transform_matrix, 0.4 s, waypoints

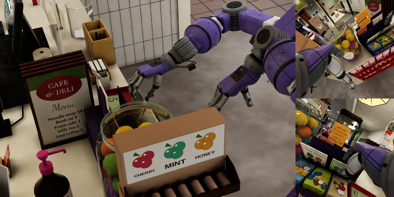R 576 -320 177, 49 17 -85, 86 1 50, 31, tips 15 23 124, 21 70 125, 4 70 125, -12 70 122. L 415 14 308, 0 0 -100, -100 0 0, 96, tips 15 12 123, 21 -106 124, 4 -106 125, -13 -107 122. Camera 918 932 1123, -22 -77 -59, -94 33 -7
right matrix: -0.093 0.864 0.495 0.576 0.985 0.006 0.175 -0.320 0.148 0.503 -0.851 0.177; gripper: 0.031; thumb: 0.015 0.023 0.124; index: 0.021 0.070 0.125; middle: 0.004 0.070 0.125; ring: -0.012 0.070 0.122
left matrix: 0.000 -1.000 0.000 0.415 -1.000 0.000 0.000 0.014 0.000 0.000 -1.000 0.308; gripper: 0.096; thumb: 0.015 0.012 0.123; index: 0.021 -0.106 0.124; middle: 0.004 -0.106 0.125; ring: -0.013 -0.107 0.122

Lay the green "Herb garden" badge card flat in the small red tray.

right matrix: -0.092 0.864 0.495 0.578 0.985 0.005 0.175 -0.319 0.148 0.504 -0.851 0.174; gripper: 0.029; thumb: 0.015 0.026 0.124; index: 0.021 0.067 0.125; middle: 0.004 0.067 0.125; ring: -0.012 0.068 0.122
left matrix: 0.000 -1.000 0.000 0.415 -1.000 0.000 -0.001 0.014 0.001 0.000 -1.000 0.308
